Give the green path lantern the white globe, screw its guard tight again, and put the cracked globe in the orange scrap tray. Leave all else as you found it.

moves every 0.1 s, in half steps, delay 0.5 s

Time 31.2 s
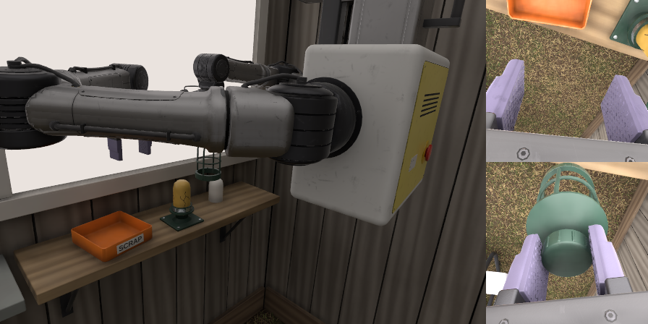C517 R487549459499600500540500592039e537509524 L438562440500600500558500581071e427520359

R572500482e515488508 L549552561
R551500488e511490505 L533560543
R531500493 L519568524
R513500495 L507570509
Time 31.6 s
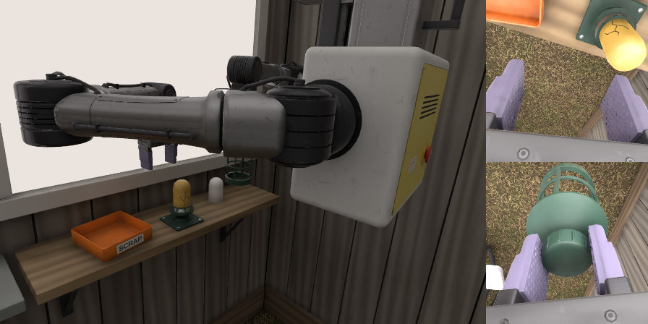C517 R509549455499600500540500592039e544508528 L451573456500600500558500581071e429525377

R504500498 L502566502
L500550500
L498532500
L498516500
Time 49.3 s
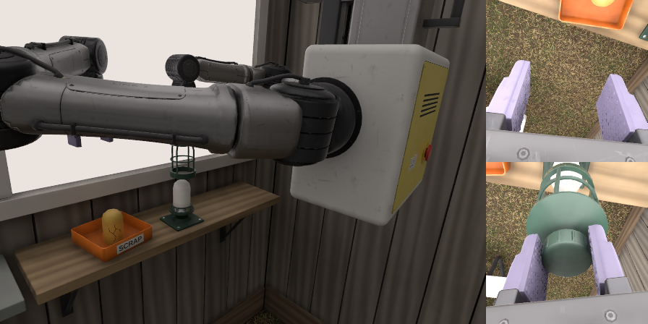C517 R459550466500600500540500592039e525511513 L418546414500600500559500581061e430514335

R500556498
R500566500
R500572500
R500568500
R500554500
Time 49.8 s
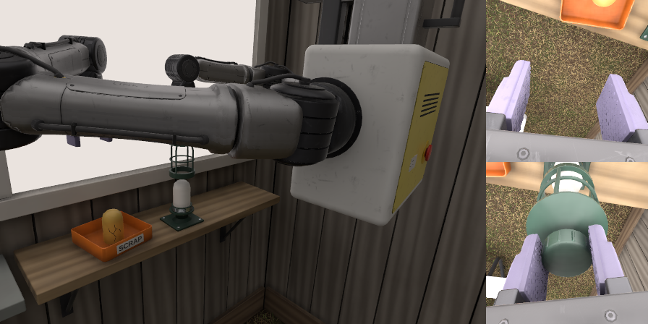C517 R459554466500600500540500592039e525513513 L418546414500600500559500581061e430514335

R500540500e498516498
R500526500
R500518500
R500512500
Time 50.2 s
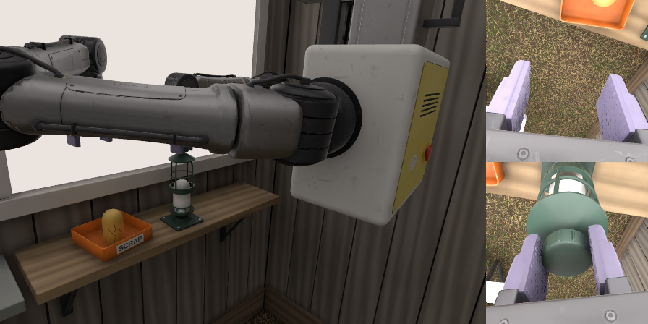C517 R459568466500600500540500592039e525521513 L418546414500600500559500581061e430514335

R500512500
R500506500
hold
hold
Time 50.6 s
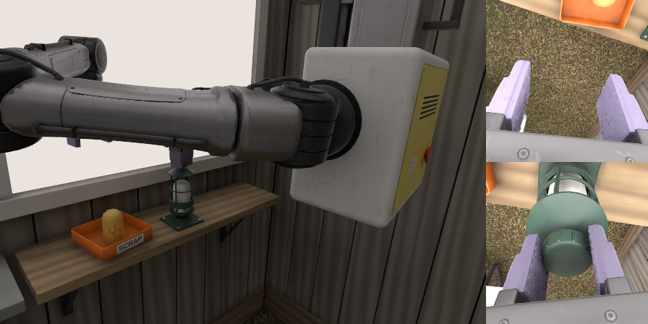C517 R459574466500600500540500592039e525524513 L418546414500600500559500581061e430515335

R500500500500534500500
R500500500500570500500
R500500500500598500500
R500500500500610500500e500498500
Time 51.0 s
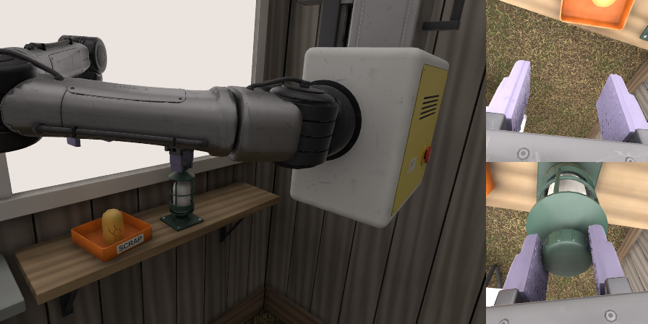C517 R459576466500600500540500592039e525525513 L418546414500600500559500581061e430515335

R500500500500614500500
R500500500500616500500
R500500500498616500500
R500500500498618500500e500504500
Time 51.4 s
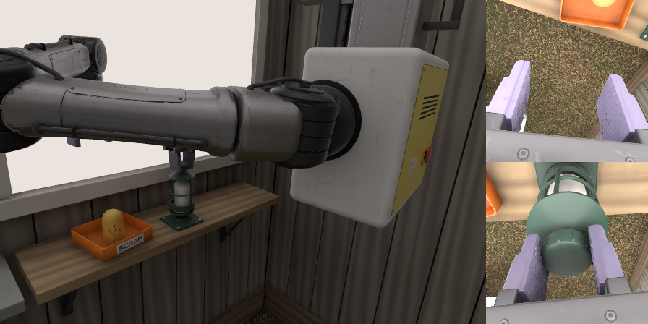C517 R459576466500600500574500567039e525526513 L418546414500600500559500581061e430515335

R500500500500618500500
R500500500500616498500
R500500500500616498500e500500500
R500500500500618498500
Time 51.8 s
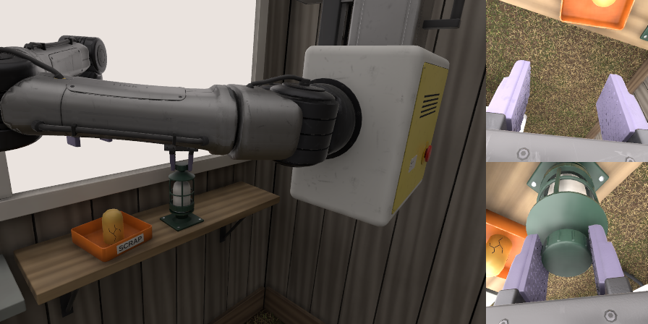C517 R459576466500600500600500492039e525526513 L418546414500600500559500581061e430514335

R500500500498618498500
R500500500498616500500
R500500500498616500500e500502500
R500500500498618500500
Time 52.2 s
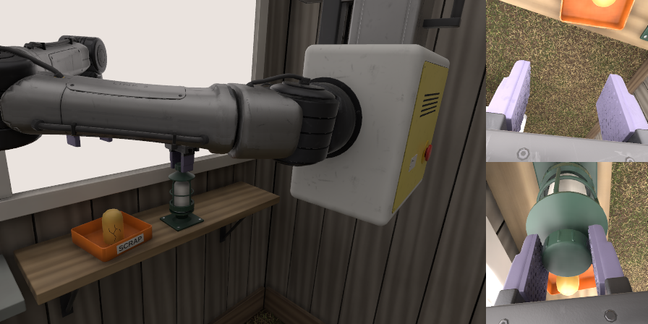C517 R459576466500600500552500415039e525527513 L418547414500600500559500581061e430514335

R500500500498618500500
R500498500498616500500
R500498500498616500500e500504500
R500498500498618500500
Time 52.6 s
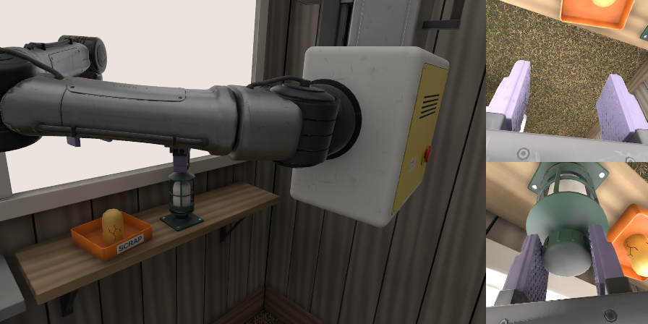C517 R459576466500600500482500402039e525528513 L418546414500600500559500581061e430514335

R500498500498618500500
R500498500498614500500
R500498500498604500500e502504502
R500500500500588500510
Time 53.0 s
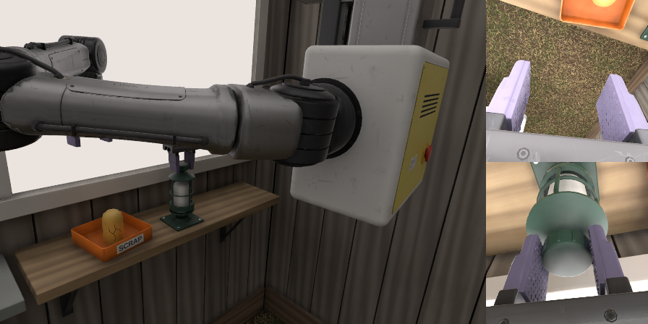C517 R459576466500600500415500447039e525529513 L418546414500600500559500581061e430514335

R500500500500554500500
R500500500500522500500
hold
R500500500500494500500
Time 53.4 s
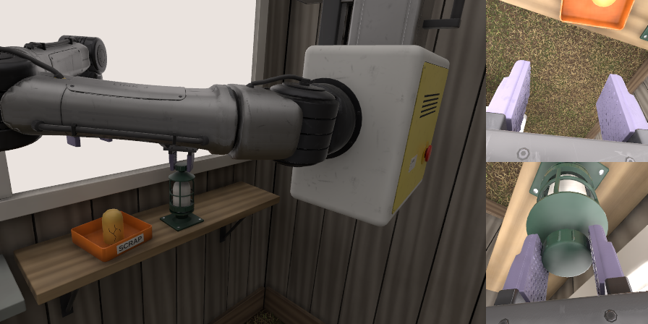C517 R459577466500600499405500532039e526531513 L418546414500600500559500581061e430514335

R500500500500464500500
R500500500500432500500
R500500500500404500500
R500500500500390500500e498486500
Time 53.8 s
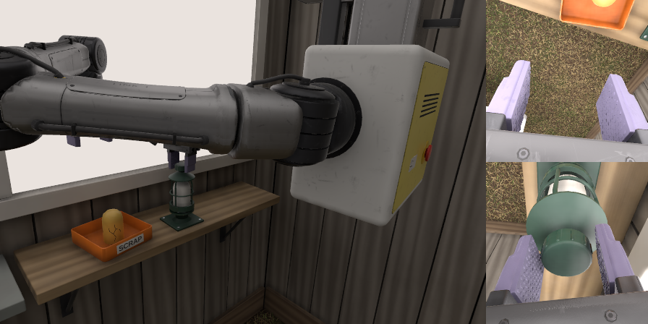C517 R459576466500600499412500547049e526531513 L418546414500600500559500581061e430514335

R500500500500386502500
R500500500500384502500
R502502500500382500500
R500502500500382500500
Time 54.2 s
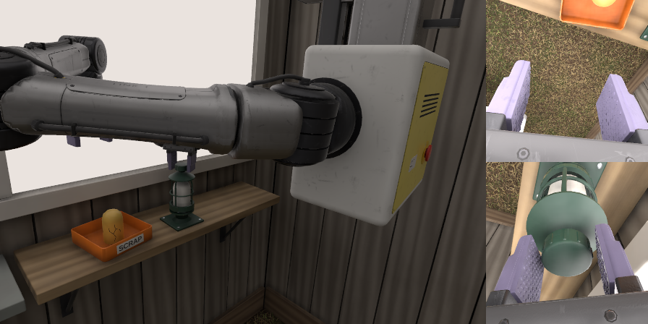C517 R459576466500600499400500507049e526531513 L418546414500600500559500581061e430514335

R500500500500384500500e498488500
R500500500500384500500
R500500500500384502500
R500500500500384502500
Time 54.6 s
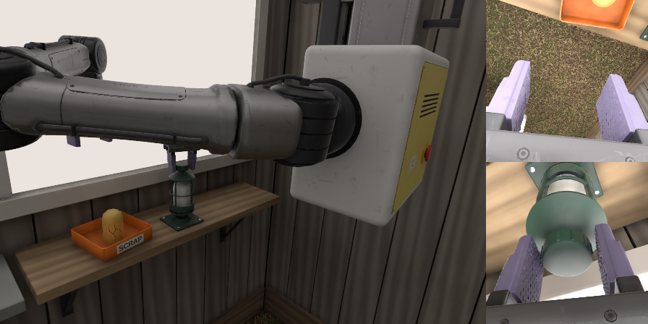C517 R459577466500600499427499431049e526529513 L418546414500600500559500581061e430514335

R500500500500382500500e500492500
R500500500502382500500
R500500500500384500500
R500502500500384500500
